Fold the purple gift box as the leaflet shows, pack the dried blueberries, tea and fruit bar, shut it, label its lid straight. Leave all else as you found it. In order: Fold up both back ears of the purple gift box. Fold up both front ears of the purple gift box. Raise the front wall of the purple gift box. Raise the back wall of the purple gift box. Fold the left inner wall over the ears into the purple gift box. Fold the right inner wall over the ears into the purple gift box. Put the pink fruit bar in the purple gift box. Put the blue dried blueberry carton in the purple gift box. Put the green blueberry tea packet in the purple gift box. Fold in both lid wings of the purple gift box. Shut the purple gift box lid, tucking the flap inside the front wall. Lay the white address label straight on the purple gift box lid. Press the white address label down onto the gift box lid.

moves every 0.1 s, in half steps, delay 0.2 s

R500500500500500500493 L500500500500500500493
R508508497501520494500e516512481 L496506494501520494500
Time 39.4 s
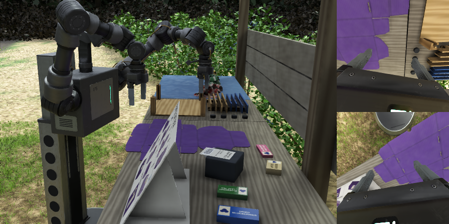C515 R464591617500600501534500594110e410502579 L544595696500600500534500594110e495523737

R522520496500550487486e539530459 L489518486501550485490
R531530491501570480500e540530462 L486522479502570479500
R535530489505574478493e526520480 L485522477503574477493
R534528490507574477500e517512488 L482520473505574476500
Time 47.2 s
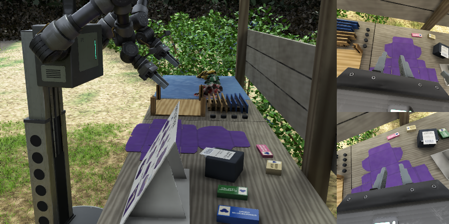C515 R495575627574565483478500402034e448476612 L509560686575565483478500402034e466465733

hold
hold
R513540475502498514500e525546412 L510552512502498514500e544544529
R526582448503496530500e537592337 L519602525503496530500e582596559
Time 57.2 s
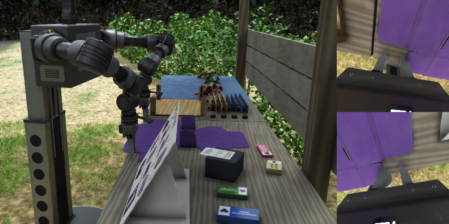C515 R460637589505600499493500400035e436533543 L468638706505600500493500400035e494540751

R496520500 L497520492
R500522504 L500522496
R501514507 L499516497
R503508508 L500512496
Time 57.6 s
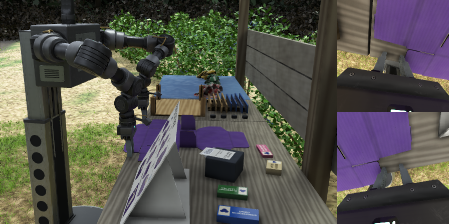C515 R458640588505600499493500400035e435535542 L467640704506600500493500400035e494542748

R504508511 L500512491
R503508517 L499510484
R503506521 L499510479
R503506517 L499508479
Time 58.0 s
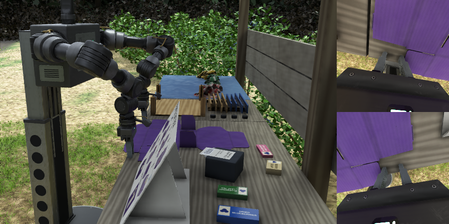C515 R458640588505600499493499400033e435536543 L467640704506600500493500400033e494543748

R503504508
R503498508 L501500485
R502488510 L499492484497500501503
R503474513 L499478484
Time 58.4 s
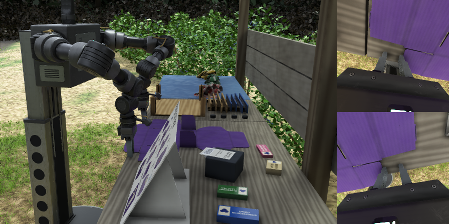C515 R458640590505600498493499400033e437536544 L466640703506600501493501400032e494543746

R503464517504498497500 L497464483496500498500
R501456525504498496500 L497456476496500496500e504458475
R501458525 L498458477
R500478500 L501478498496500500500
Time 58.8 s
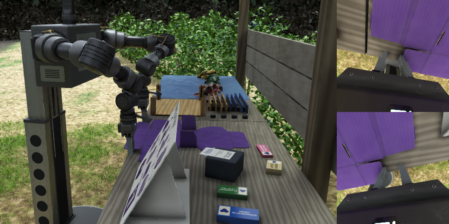C515 R459636590505600498493498400033e437533545 L467636702506600501493502400033e494539744

R497506474503500504500 L501504525496500504500
R499532470 L503532530
R500546482 L503548521
R500536491 L500536509
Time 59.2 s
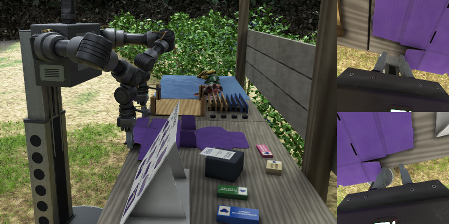C515 R458631591506600499493500400034e435530543 L466631701507600500493500400035e494535745

L499512502
hold
R497498501
hold
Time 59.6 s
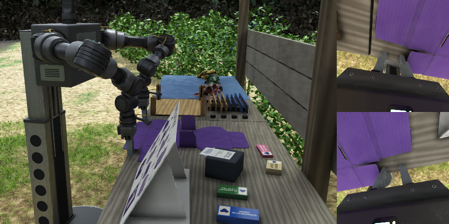C515 R459638587505600500493500400035e434535542 L467639705505600499493500400035e494541750

hold
hold
L498500499
hold
